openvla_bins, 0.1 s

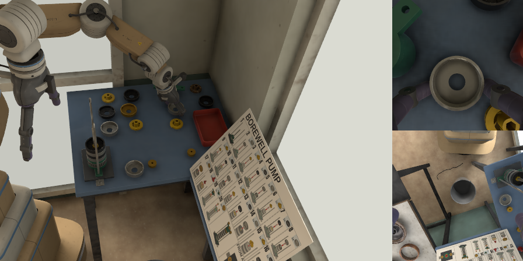R -306 -11 817, -12 66 74, 14 -73 67, 126, tips 0 -74 146, 0 74 147. L -78 -81 1486, 16 43 89, 70 58 -41, 51, tips 0 33 146, 0 -34 146. Base. Camera 1080, 11 -66 -75

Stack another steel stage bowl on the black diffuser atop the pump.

128 128 128 128 128 128 255 128 128 128 128 128 128 129 124 124 128 128 128 73 128 128 128 128 128 128 128 128 128
